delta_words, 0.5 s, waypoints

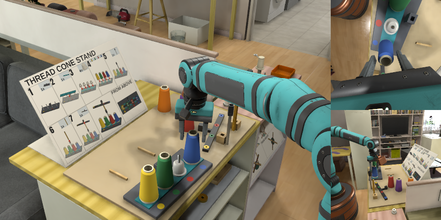R 89 692 944, 0 100 0, -98 0 18, 58. Camera 820, 0 53 85, 100 0 0

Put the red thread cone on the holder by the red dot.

R up 50 away 30 tipaway 1 open 1
